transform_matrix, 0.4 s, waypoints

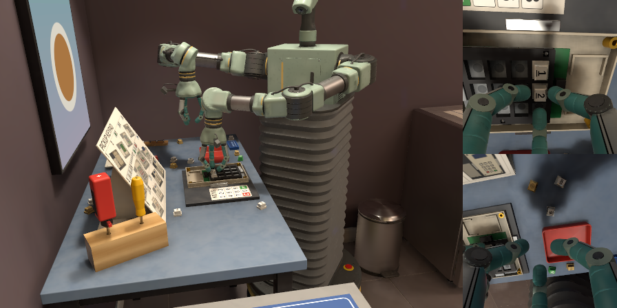R 377 -329 1047, 0 0 -100, -100 1 0, 31, tips 0 -23 147, 20 12 147, -20 12 146. L 458 -185 911, 4 -4 -100, 94 -33 5, 24, tips 0 20 147, 19 -10 147, -16 -10 146. Base. Camera 1542 537 1446, -80 -48 -35, -50 87 -4
right matrix: -0.007 -1.000 0.001 0.377 -1.000 0.007 0.001 -0.329 -0.001 -0.001 -1.000 1.047; gripper: 0.031; thumb: 0.000 -0.023 0.147; index: 0.020 0.012 0.147; middle: -0.020 0.012 0.146
left matrix: 0.333 0.942 0.043 0.458 0.943 -0.331 -0.040 -0.185 -0.024 0.054 -0.998 0.911; gripper: 0.024; thumb: 0.000 0.020 0.147; index: 0.019 -0.010 0.147; middle: -0.016 -0.010 0.146
base: 0.000 0.000 0.000

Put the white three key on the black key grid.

right matrix: -0.248 -0.969 0.002 0.367 -0.969 0.248 -0.001 -0.492 0.001 -0.002 -1.000 1.003; thumb: 0.000 -0.024 0.147; middle: -0.021 0.012 0.147
left matrix: -0.044 0.998 0.034 0.432 0.999 0.044 -0.025 -0.062 -0.026 0.033 -0.999 0.960; thumb: 0.000 0.021 0.147; index: 0.018 -0.010 0.147; middle: -0.017 -0.010 0.147
